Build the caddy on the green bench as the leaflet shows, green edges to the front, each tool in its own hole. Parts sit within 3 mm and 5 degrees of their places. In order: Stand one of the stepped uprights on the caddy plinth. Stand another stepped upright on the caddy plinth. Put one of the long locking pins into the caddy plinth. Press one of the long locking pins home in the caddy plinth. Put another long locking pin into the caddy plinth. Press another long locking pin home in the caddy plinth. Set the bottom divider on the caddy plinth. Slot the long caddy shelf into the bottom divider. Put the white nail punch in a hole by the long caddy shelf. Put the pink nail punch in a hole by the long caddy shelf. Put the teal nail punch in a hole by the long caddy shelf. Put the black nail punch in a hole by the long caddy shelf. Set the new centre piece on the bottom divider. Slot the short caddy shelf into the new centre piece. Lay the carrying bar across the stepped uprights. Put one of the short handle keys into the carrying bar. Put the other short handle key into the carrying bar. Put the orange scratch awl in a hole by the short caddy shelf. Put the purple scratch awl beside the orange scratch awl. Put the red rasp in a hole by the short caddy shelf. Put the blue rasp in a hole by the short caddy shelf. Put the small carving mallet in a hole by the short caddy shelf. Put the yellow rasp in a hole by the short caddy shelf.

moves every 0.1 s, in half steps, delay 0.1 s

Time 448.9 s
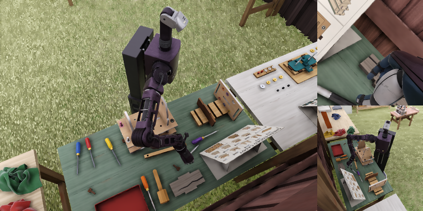C561 R548814328514599503561494421020t513517604i513561606m506537562r491533555l482533549e483725331

R575502466520516470500t500503500i500497500
R566498462520516470500t500505499i501495499e530514499
R557494462518514469500t500500501i500501500e527516500
R544492466513512473500
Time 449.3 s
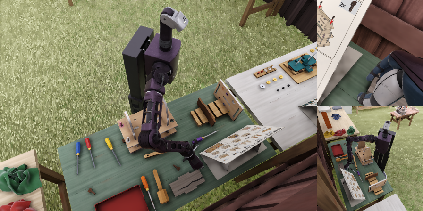C561 R563814321535593515551495414013t513521604i513556605m506537562r491533555l482533549e489728331

R530494472510510480500
R514494485505504489500
R504496496
hold
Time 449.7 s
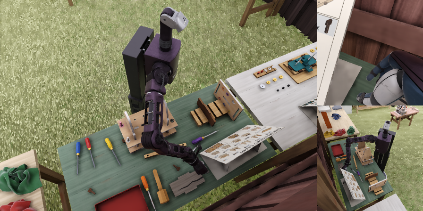C561 R569813316546587519546495411015t513520605i513558605m506537562r491533555l482533549e490730331

hold
hold
B494498503
B484494509
B473490516
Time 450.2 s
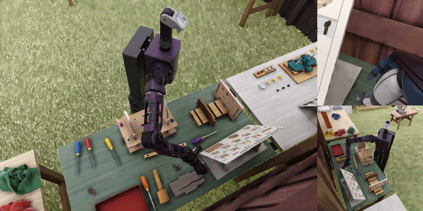C561 R569813316546587519546495412015t513520605i513558605m506537562r491533555l482533549e488730331

R492496503501502498500 B463486521
R495498502 B454482526
B447480530
B442478533
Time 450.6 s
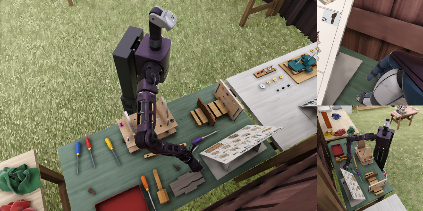C561 R557813323545587523553495415015t513520605i513558605m506537562r491533555l482533549e477730332

B441477535
B439476536
B441477534
B445478531
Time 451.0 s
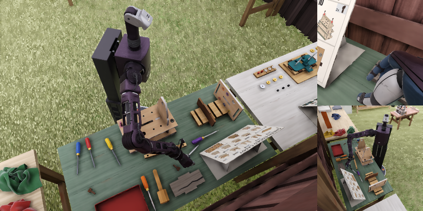C561 R544813329542587527560495420015t513520605i513558605m506537562r491533555l482533549e462730331

B452481528
B459484524
B468488518
B479492512
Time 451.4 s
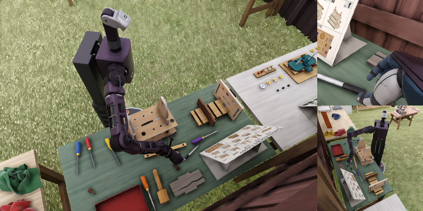C561 R532813334540586530566495425015t513520605i513558605m506537562r491533555l482533549e451730328

B490497506
hold
hold
hold
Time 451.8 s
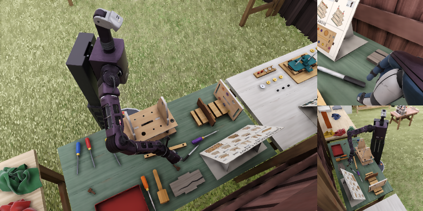C561 R530813335540587530568495427015t513520605i513558605m506537562r491533555l482533549e450730328

hold
hold
hold
hold
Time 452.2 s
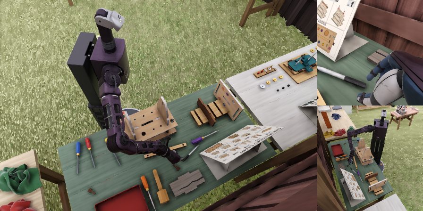C561 R530813335540587531568495427015t513520605i513558605m506537562r491533555l482533549e450730328

R516512499
R530526493500498500500
R543536490
R543538490500498500500e530546524
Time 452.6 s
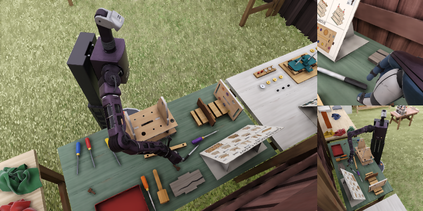C561 R535817333539586531568495427015t513520605i513558605m506537562r491533555l482533549e454734331

R532536494e520548523
R518534496
R510528498498500499500
R504524502
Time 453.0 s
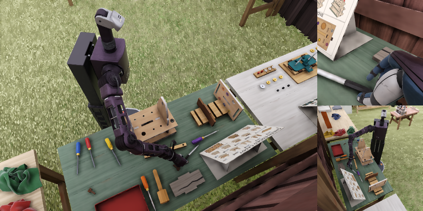C561 R540824332539586531569495428015t513520605i513558605m506537562r491533555l482533549e458742335

R501514503
hold
R501504503
Rt498499499
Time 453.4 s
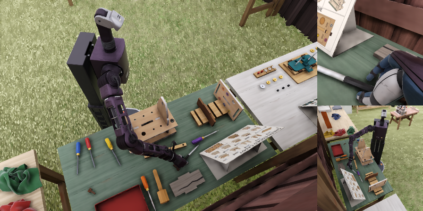C561 R540826332539586531569495428014t515521604i513558605m506537562r491533555l482533549e458744336

Rt497499499
R501504503
R501506503
R501508503t496499500
R502500501t496499501
Rt495499501
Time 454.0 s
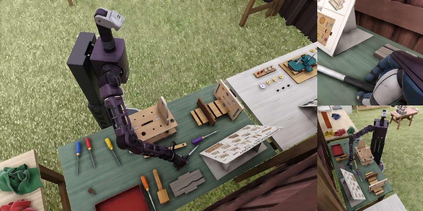C561 R540826332539586531569495428014t514521604i513558605m506537562r491533555l482533549e458744336

R502500501
hold
Rt495499500
hold
R499502502t497504500i500496500
Rt499505500
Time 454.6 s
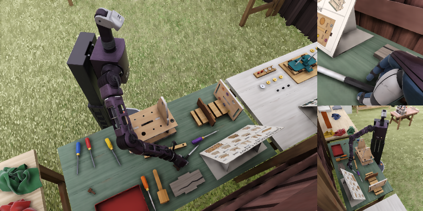C561 R540826332539586531569495428014t513520605i513558605m506537562r491533555l482533549e458744336

Rt499505500i500496500
Rt499506499i500495500
Rt498506499
Rt498506500i500495500
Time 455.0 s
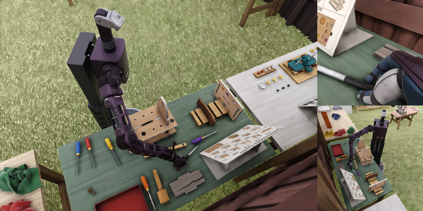C561 R540826332539586531569495428008t514524605i513553605m506537562r491533555l482533549e458744335

Ri500495500
Rt498505500i500495500
Rt498504499i500497499
Rt499510496i502491496m500500499r500501499l501500499
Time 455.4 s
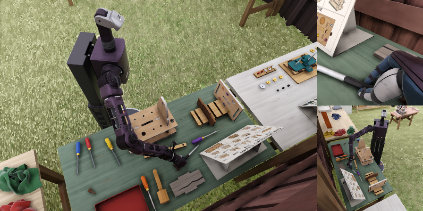C561 R540826332539586531569495428003t514527605i513549606m506537562r491533555l482533549e458744335

Rt500516494i503486494m500500497r500500497l500500498
Rt500518493i503485493l501500498
Ri502485494m500500497r500500498l501500498
Rm500500497r500500498l501500498
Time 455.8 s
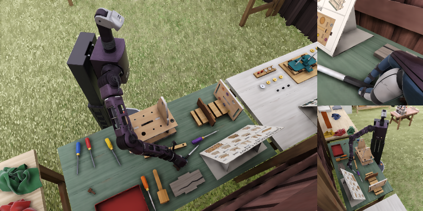C561 R540826332539586531569495428001t515528604i514548605m506537559r492533553l482533547e458744336

Rt500516494r500500498
Rm500500497r500500498l500500498
hold
Rm500500498r500500498l500500498
Rm500500498r500501498
hold
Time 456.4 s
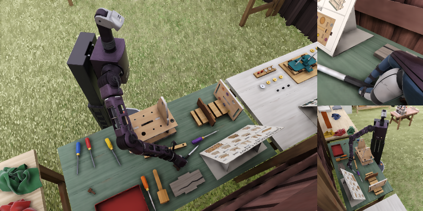C561 R540826332539587531569495428001t515529604i513549605m506537554r492534549l482533544e458744336

hold
R503492504496500504500
R503486504491500509500m500501499r500501499l500501499
R504478504487500512500t500513496i502486495
R505472507486500515500t500508498i502491497
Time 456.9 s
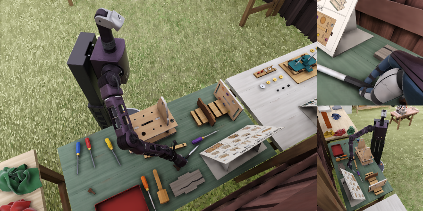C561 R540825332536589528569495428002t514529604i513549605m506538553r492535548l482534543e461740335

R508462511480500521500t500507498i502492497r499501499l500501500
R510456512476500526500t500510497i501491497
R511452514472498529500t501512496i502489496
R512452517471498530500t501514495i502487495e550450512
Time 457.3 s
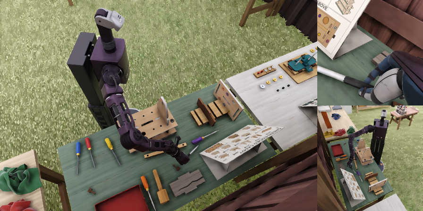C561 R542817333522596515570495428003t514528605i513549605m506538553r491536547l482535543e467730334

R517454520471500530500t501515495i502486495
R521456521471500530500t501516494i502484493
R521458524471500530500
R523458525472500529500e547490530
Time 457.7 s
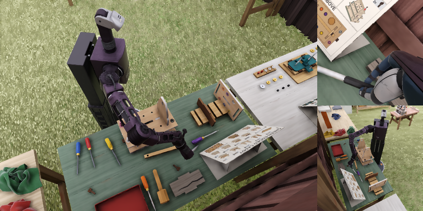C561 R544809336502600496571495430002t514529604i513548605m506538553r491536547l482535543e478722339

R524460528472500529500i503485494
R526464529472500529500
R529466532472500529500
R529470532472500529500e567488567
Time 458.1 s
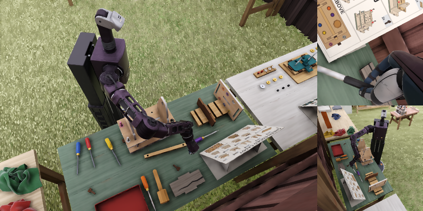C561 R549802340483596477572496430002t514529604i514549605m506538553r491536547l482535543e489721347

R530470533472500529500
R532468534472500529500
R531466536472500529500t502513496i501486495
R530462535473500527500t502515495i501485494e550498588
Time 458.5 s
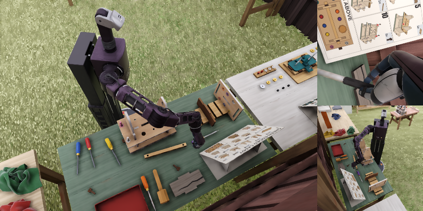C561 R555795345464584460572498431002t514529604i515549605m506538553r491536547l482535543e501721362

R527458531477500524500t502516494i502484493e544488587
R523456525480500517500e532482574
R513468515488500510500e516486544
Re506492519
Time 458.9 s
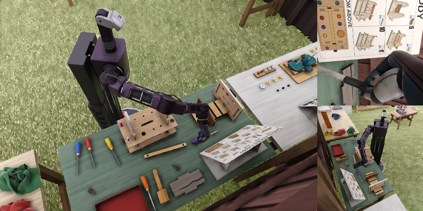C561 R560787350452571448572499431002t515529604i515548605m506538553r491536547l482535543e508718376

hold
hold
hold
hold
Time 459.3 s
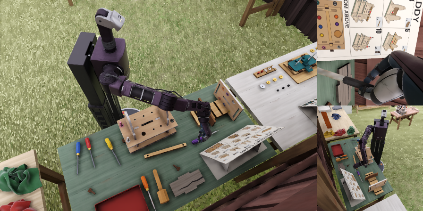C561 R560787350452570448573499431002t515529604i515548605m506538553r491536547l482535543e508718377

hold
R496498504
hold
hold
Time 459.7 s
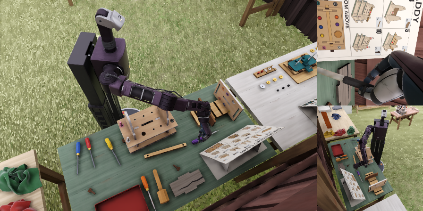C561 R560787351452570448573499431002t515529604i515548605m506538553r491536547l482535543e508718377

hold
R513470509500490500500
R528442516497478501500
R540416522497470501500
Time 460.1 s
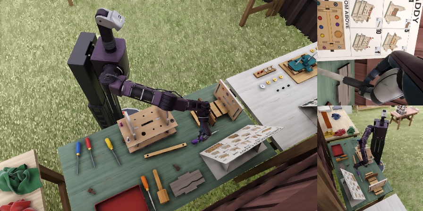C561 R562783351454570446575499434002t515529604i515548605m506538553r491536547l482535543e508714376

R547406528497464501500e498436499
R551400532497462501500t502516494e499434506
R551404537495460502500e494438508
R549410540495458502500e494444508
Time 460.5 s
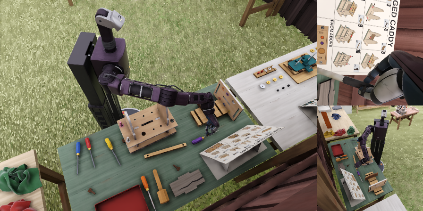C561 R572765356468569435589499455002t516529604i515548605m506538553r491536547l482535543e507701377

R547418544495458502500e491454504
R544426547496460500500e490468497
R541432547496460500500e493476496
R538440550496460500500e495480497
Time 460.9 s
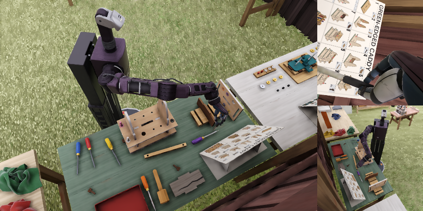C561 R582749364488566426598498482002t516529604i515548605m506538553r491536547l482535543e506694378

R535448555496460500500e496490496
R531456563496458498500e496494494
R529464564496458498500e498498495
R525472566496460498500e499500497
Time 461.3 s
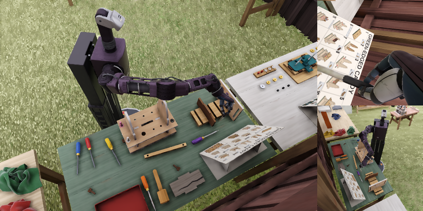C561 R590740375509563423599498511002t516529604i515548605m506538553r491536547l482535543e505692377

R521482569496460498500e501500503
R517492573495460497500e502500505
R513500576495458497500e503498508
R509510581495458497500
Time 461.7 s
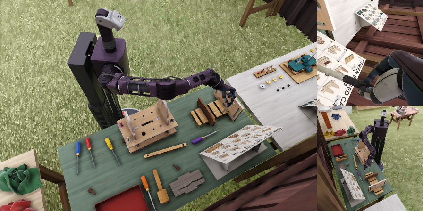C561 R596737389531561427593498538002t516529604i515548605m506538553r491536547l482535543e506692378

R504520585497458496500
R499532587497460496500
R496540588497462496500
R495540578497466496500
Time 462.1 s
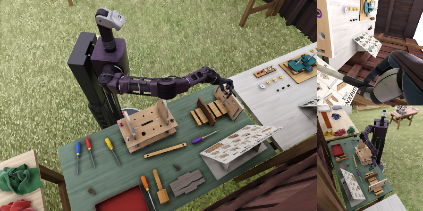C561 R598742406552558437578498562002t516529604i515548605m506538553r491536547l482535543e507695380

R493536564497472496500
R493522537499484497500
R495508515
R496500503500498500500
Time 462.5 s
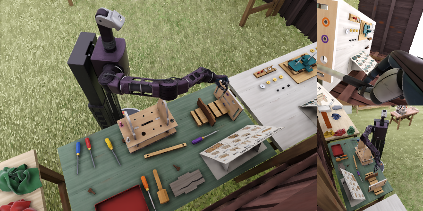C561 R597748417562556445568497574002t516529604i515548605m506538553r491536547l482535543e508699381

hold
hold
R498498504 B501502497
B505508487
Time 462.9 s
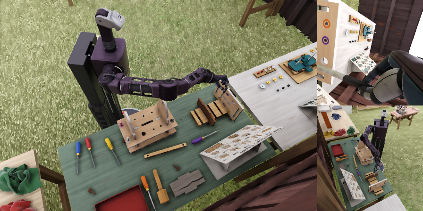C561 R597748416562556446567497574002t516529604i515548605m506538553r491536547l482535543e508699381

B511518474
Rt502516494 B516527460
B521534449
B526539439
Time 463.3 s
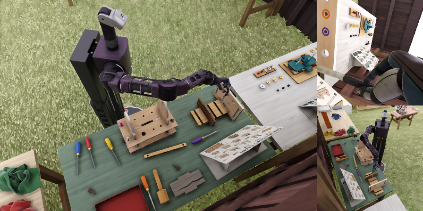C561 R601748407556556439575498566002t517529604i515548605m506538553r491536547l482535543e508699382

B530544431
B531547427
B532548425
B531547427
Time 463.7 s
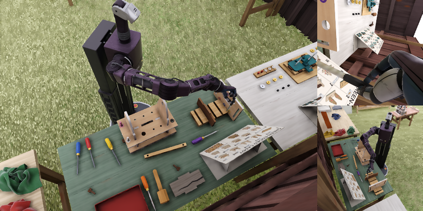C561 R605748389543556430586497551002t517529604i515548605m506538553r491536547l482535543e509699382

B529544431
B526540438
B523535447
B517528458
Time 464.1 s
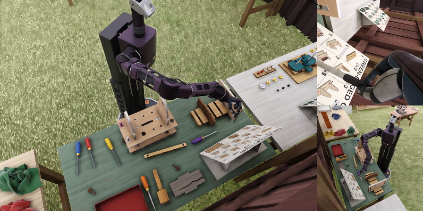C561 R605748371528556422594498533002t518529604i515548605m506538553r491536547l482535543e510699382

B512519470
B506509485
B501505492
B499511487
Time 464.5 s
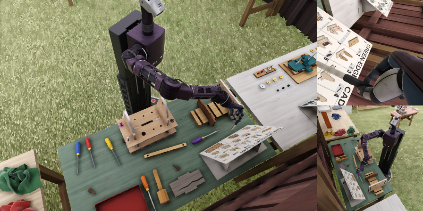C561 R605748364522556420597498525002t518529604i515548605m506538553r491536547l482535543e509699382

B499522473
B500532459
B500541448
Rt499516494 B500549438
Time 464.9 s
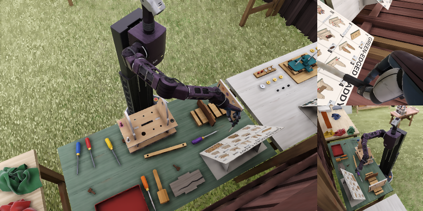C561 R599748360515556419599497516002t518529604i515548605m506538553r491536547l482535543e507699389

B501554431
B501556427
B501558425
B501556428
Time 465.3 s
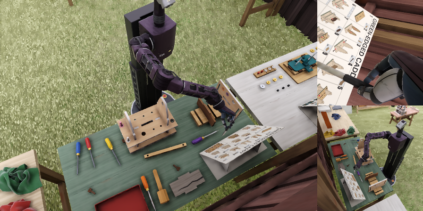C561 R586748353498556417600497495002t517529604i515548605m506538553r491536547l482535543e502699401

B501552433
B501546440
B500539449
B500530462
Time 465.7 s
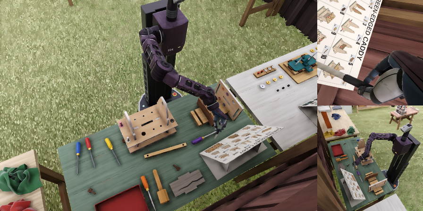C561 R574748350481556419597498476002t517529604i515548605m506538553r491536547l482535543e500699412

B499519476
B499509488
B497506491
B493511483
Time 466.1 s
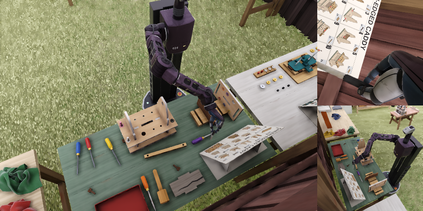C561 R570748349476556421595498470002t517529604i515548605m506538553r491536547l482535543e500699416

B487520469
B481529455
B477536445
B474542437
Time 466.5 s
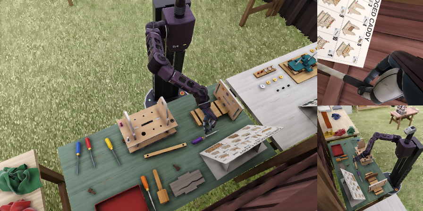C561 R558748354468556424591497460002t517529604i515548605m506538553r491536547l482535543e496699430

B472546429
B470549425
B470549426
B472547429
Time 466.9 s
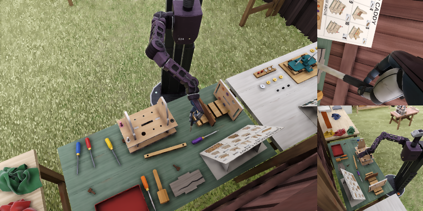C561 R539748367453556432581497441002t517529604i515548605m506538553r491536547l482535543e494699455

B474544433
B477538441
B480531452
B484524463
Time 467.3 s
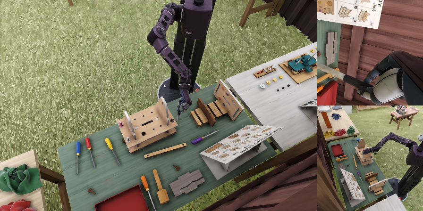C561 R524748382440556442568497427002t517529604i515548605m506538553r491536547l482535543e496699476

B490515477
B496506490
hold
hold
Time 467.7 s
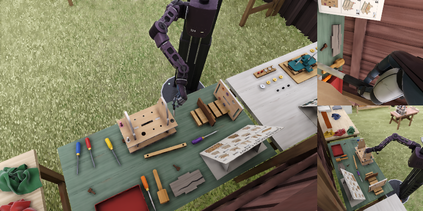C561 R520748388437556446564498423002t517529604i515548605m506538553r491536547l482535543e497699481

hold
hold
hold
R518516504500496500500
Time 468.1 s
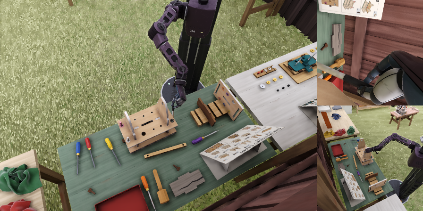C561 R520748387437556446564497423002t517529604i515548605m506538553r491536547l482535543e497699481

R529536505500494500500
R535546506500492500500
R533540505500492500500
R524524505
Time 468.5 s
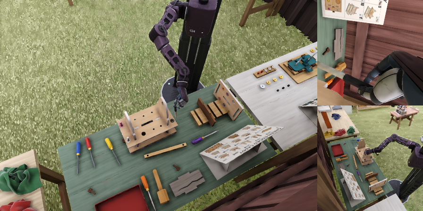C561 R524755388440556444567497426002t517529604i515548605m506538553r491536547l482535543e498704479

hold
hold
hold
hold
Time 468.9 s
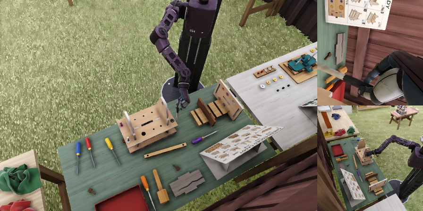C561 R526757388440556443568497427002t517529604i515548605m506538553r491536547l482535543e499705479

hold
R502498501
R499498502
hold
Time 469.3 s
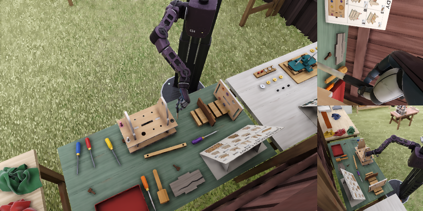C561 R526757388441556443568497427002t517529604i515548605m506538553r491536547l482535543e499705479

hold
R504498502
hold
R502498501
